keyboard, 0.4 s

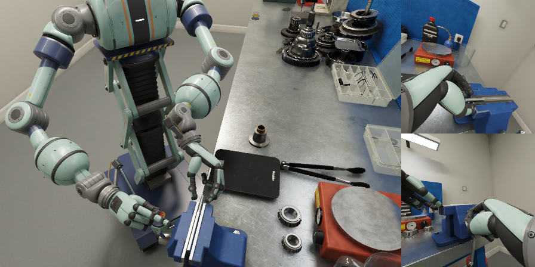R -105 643 388, 85 51 -11, 26 -60 -76, 0, tips 33 78 94, 28 106 124, 5 41 64, -10 38 58. L 2 571 408, -18 60 -78, -97 0 22, 20, tips 15 -30 124, 24 -65 125, 7 -64 125, -10 -41 66. Camera 1562, 0 66 75, 100 0 0

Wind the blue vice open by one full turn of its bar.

L> x2 thumb -1 -3 0 index 0 4 0 middle 0 4 0
